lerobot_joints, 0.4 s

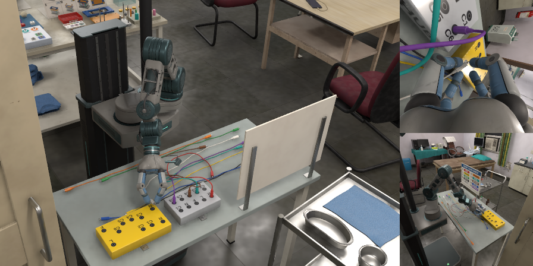R joints -66 119 31 126 -15 -24 26, 494 -196 65, 63 -43 -64, -2 -84 54, 27, tips 0 -23 157, 23 0 157, 0 22 157, -23 0 157. Torso joints 580. Base. Camera 1520 -892 1289, -60 53 -60, 63 77 5
{"j1.pos": -66.4, "j2.pos": 119.2, "j3.pos": 30.6, "j4.pos": 126.1, "j5.pos": -15.3, "j6.pos": -24.5, "j7.pos": 26.5, "grip.pos": 17, "thumb_x.pos": 0.0, "thumb_y.pos": -23.4, "thumb_z.pos": 157.3, "index_x.pos": 22.6, "index_y.pos": 0.0, "index_z.pos": 157.1, "middle_x.pos": 0.0, "middle_y.pos": 22.4, "middle_z.pos": 157.2, "ring_x.pos": -23.4, "ring_y.pos": 0.0, "ring_z.pos": 157.2, "t1.pos": 580.4, "forward.pos": 0.0, "left.pos": 0.0, "turn_left.pos": 0.0}

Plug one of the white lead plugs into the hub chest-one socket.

{"j1.pos": -66.5, "j2.pos": 119.5, "j3.pos": 32.7, "j4.pos": 126.3, "j5.pos": -15.8, "j6.pos": -26.6, "j7.pos": 25.6, "grip.pos": 10, "thumb_x.pos": 0.0, "thumb_y.pos": -19.8, "thumb_z.pos": 157.4, "index_x.pos": 16.8, "index_y.pos": 0.0, "index_z.pos": 157.3, "middle_x.pos": 0.0, "middle_y.pos": 15.9, "middle_z.pos": 157.3, "ring_x.pos": -21.0, "ring_y.pos": 0.0, "ring_z.pos": 157.2, "t1.pos": 580.3, "forward.pos": 0.0, "left.pos": 0.0, "turn_left.pos": 0.0}
